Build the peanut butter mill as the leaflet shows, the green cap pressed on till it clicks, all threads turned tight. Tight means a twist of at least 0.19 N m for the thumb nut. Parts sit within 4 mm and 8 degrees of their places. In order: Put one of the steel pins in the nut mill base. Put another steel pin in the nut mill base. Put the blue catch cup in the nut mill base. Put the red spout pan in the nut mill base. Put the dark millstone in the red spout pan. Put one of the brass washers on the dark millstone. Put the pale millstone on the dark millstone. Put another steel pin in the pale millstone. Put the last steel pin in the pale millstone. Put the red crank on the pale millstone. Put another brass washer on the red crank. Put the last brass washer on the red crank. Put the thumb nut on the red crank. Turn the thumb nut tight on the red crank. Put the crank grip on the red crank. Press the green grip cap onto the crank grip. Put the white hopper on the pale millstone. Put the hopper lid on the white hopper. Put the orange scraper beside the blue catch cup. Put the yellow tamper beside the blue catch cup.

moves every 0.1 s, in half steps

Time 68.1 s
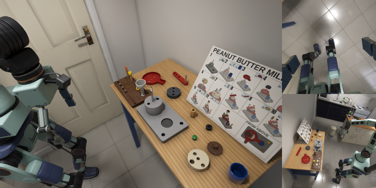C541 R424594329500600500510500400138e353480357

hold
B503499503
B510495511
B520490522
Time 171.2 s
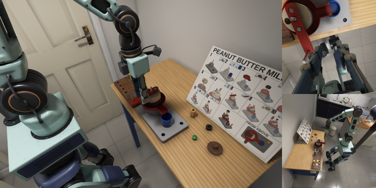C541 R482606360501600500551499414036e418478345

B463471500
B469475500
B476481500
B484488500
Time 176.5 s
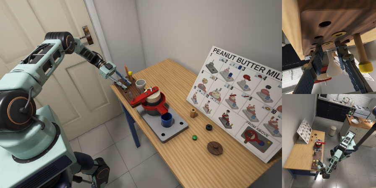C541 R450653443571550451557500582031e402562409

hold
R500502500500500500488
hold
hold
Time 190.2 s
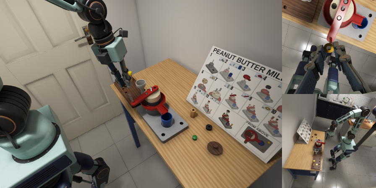C541 R466598376511599507592492461022e404477325

R498514499
hold
R500500500
hold
R501502498
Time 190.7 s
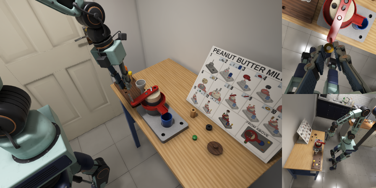C541 R466600376513599508591491461022e404477325

R503508495
R504516488
R504526488
R502530492
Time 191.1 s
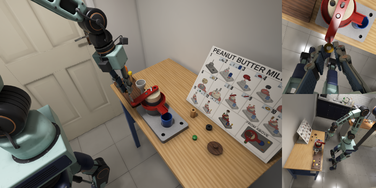C541 R467604374513599508592491461022e406477326

R502524496
R501514498
R500506500
R500502500
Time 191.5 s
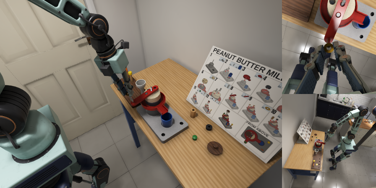C541 R467607374513599508591491461022e409478327

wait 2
R502502501
R503506504501500498500
R503508504
R502508501
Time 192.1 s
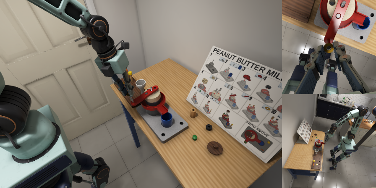C541 R467608374514599508591490461022e410478327

R502506501
R502506501
R502508501
R500510500
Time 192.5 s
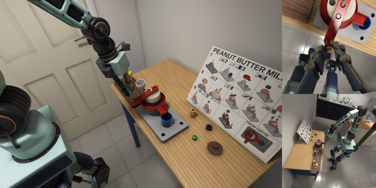C541 R468610374514599508591490461022e411478328

R500510500
hold
hold
hold
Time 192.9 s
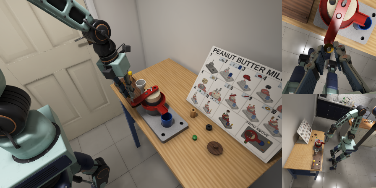C541 R468611374514599508591490461022e413479328

R502510501
R504522502
R505532503
R504534504499500502500
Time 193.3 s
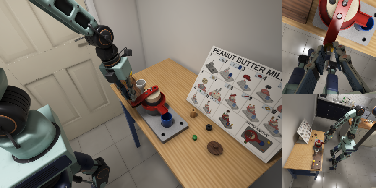C541 R468616375513599508591491461022e417480330

R504532504
R505528503
R502518501
R500510500
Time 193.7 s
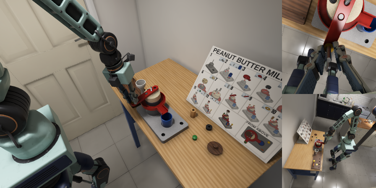C541 R469621375513599508591491461022e422482333

R500504500
hold
hold
R500500500500500500510
R500500500500500500509
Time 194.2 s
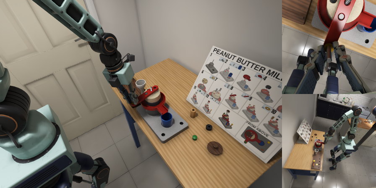C541 R469622375513599508591491461023e423482333

hold
hold
R498492499
R496478498
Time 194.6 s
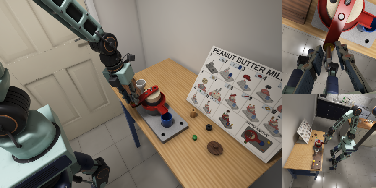C541 R469621375513599507591491461031e422482333

R496452496
R494424495500498500500
R490404502494492504500
R489400512485480508500
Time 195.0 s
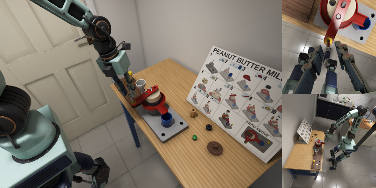C541 R467606375512599506593491463031e410478327

R489410535479470510500
R484436559478466509500
R478466574474464507500
R475494579472464506500
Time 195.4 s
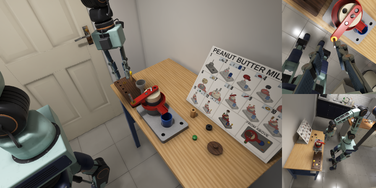C541 R464591385507599492599492488031e412479331

R476514578473464504500
R477526576475464501500
R478532570476466499500
R480534566474464498500
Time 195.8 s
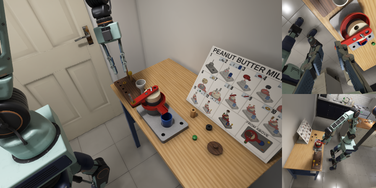C541 R459596402510596474599494515031e426486347

R482536563475464496500
R482538563476464495500
R481538560477464493500
R484538559476466490500e504560585
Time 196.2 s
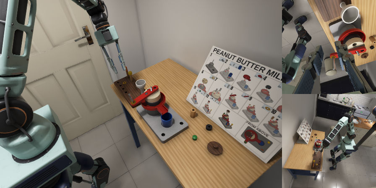C541 R455604415522589460591496542031e431498367

R484538559477466488500e493564584
R483540561479464487500e480564580
R482540563480462486500e470566577
R482540563481464484500
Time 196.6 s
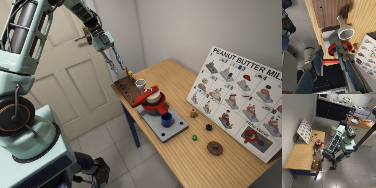C541 R451612428541579454576497565031e427513384

R483542565482464482500
R481544569482464482500
R481548569483464480500
R480556571484464478500
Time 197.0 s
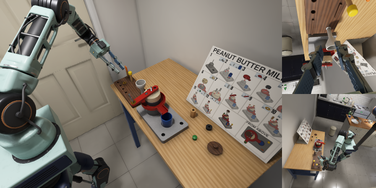C541 R447622443563565458557499582031e416529399

R483568565487464478500
R485584555490466479500
R491590540495472484500
R497584519497484492500
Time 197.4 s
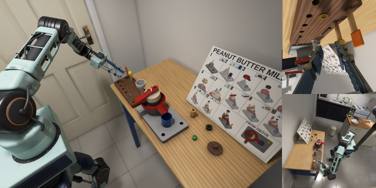C541 R443638454580551469536500593031e403550408

R503566504
R503544499
R500522500
R500508500
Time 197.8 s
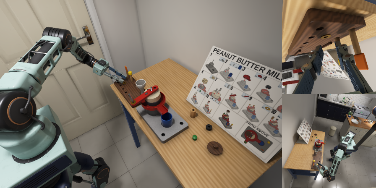C541 R443649455581550471534500594031e402558409

R500502500
R500500500500500500500
hold
hold
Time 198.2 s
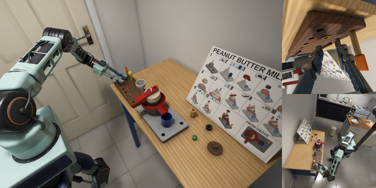C541 R443649455581550471534500594031e402558409

R502510501
R502518501
R500520500
R498516499
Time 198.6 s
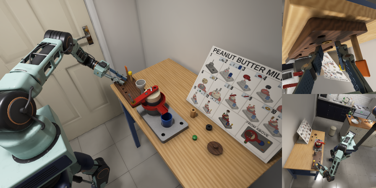C541 R443652455581550471534500594031e401561409

hold
R500502500
R500502500500500500490
R500502500500500500490
R500502500500500500490
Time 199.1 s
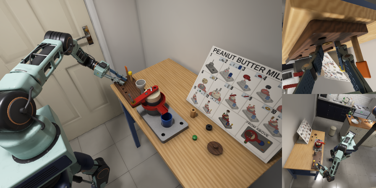C541 R443653455582550471534500594026e401562409

R500502500500500500490
R500502500500500500496
R500500500
R500496500
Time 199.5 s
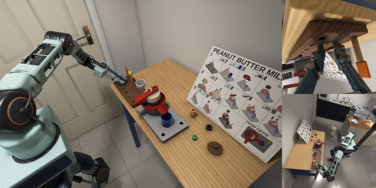C541 R443653455582550471534500594022e401562409

R500490500
R502488501
hold
hold
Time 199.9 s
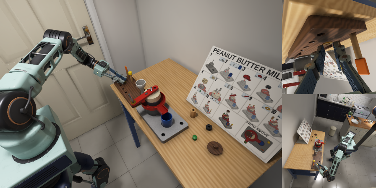C541 R443651455582550471534500594022e401560409

hold
R498486499e508488497
R498466499
R501438498
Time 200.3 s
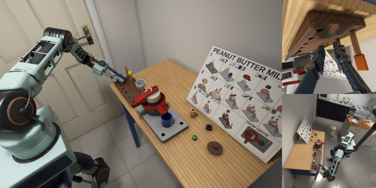C541 R443648455582550471534499594022e402557409

R505418494500500500500
R517410475500498500500
R532416454500496500500
R545430433500494500500e541394458
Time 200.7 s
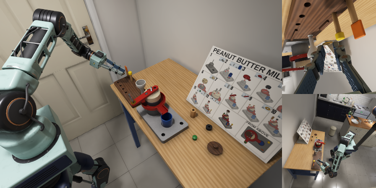C541 R447630450582550474531499595022e406537404

R552444423498494499500e542404452
R555456418497494501500e537416449
R556462416497494501500e532422446
R559462415498494499500e527428442
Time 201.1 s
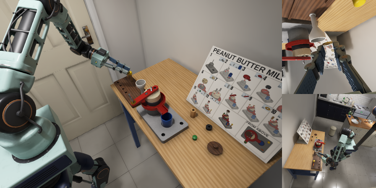C541 R459619433584550479525499597022e415517393

R559464415498494499500e524432440
R559464415500492500500
R559462415500492500500
R556464416498494499500
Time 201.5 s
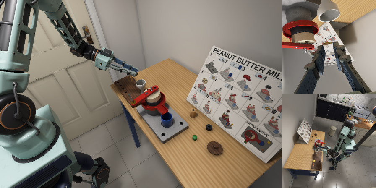C541 R472611414585550484519499598022e419502378

R556466416498494499500
R556472416500494500500
R556480416500494500500
R545502433
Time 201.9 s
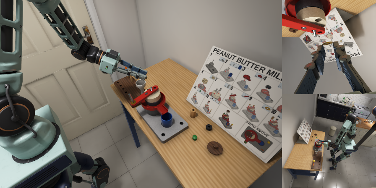C541 R484605396586550489514499599022e420492364

R533522452498498499500
R519528476498498499500
R507524490500498500500
hold
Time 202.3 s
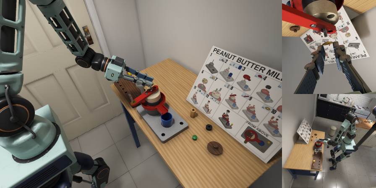C541 R489610389586549490512500599022e424494365

R500504500
hold
hold
R500506500
R499512502
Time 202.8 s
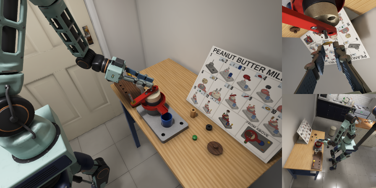C541 R489611389586550490512500599022e424494366

R499520502
R500524500
R500526500
R500526500
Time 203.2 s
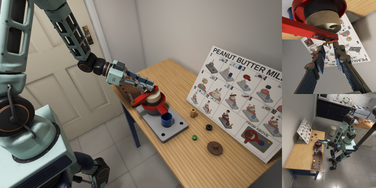C541 R489616389586549490512500599022e426498369

R500520500
R500514500500500500510
R500506500500500500508
hold
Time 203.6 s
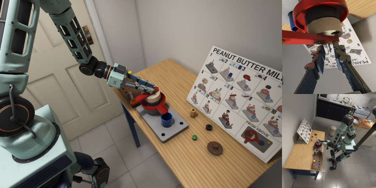C541 R489619389587549490512500599022e427500372

hold
hold
hold
hold
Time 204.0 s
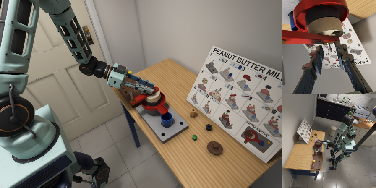C541 R489619389586549490512500599030e427500372

hold
R499486502
R500468500502502501500
R504442497502512505500
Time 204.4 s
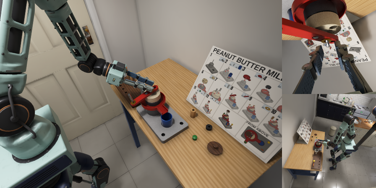C541 R489615389586550489513499599030e426498369

R508424493503526513512
R520422488504534518500
R532436480506538519500
R547464474506540519500
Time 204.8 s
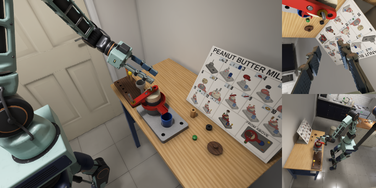C541 R494599386573561470538499592042e422489356

R554490469508542520500
R554512469511542519500
R551520470512540515500
R548528472513540513500
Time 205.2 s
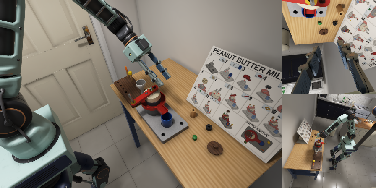C541 R506602380553573456565499576042e431492355

R545532473513540513500e563534500
R543534477515540514500
R540534478516540513500
R538536479517540511500
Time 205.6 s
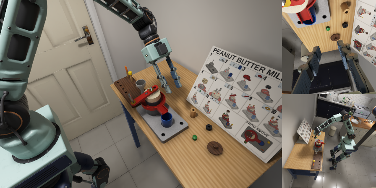C541 R515609375530583452585500553042e444500355

R538536479518540509500
R538536479519540507500
R538538479520540505500
R537538480521540504500
